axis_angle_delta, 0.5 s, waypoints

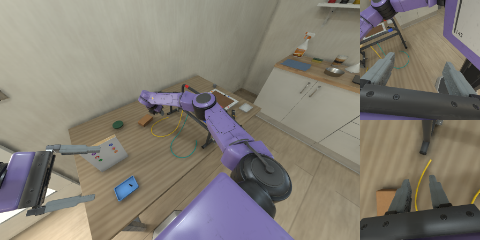R 682 -326 85, 19 -38 -91, -89 -45 0, 36. L 324 47 380, -29 -84 -47, -82 47 -33, 94. Camera 112 -50 671, 53 -43 -73, -63 -78 0

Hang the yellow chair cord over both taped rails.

right position: 1.0 -2.4 -7.2; rotation: 0.02 -0.03 1.00 1.1
left position: 0.0 0.0 0.0
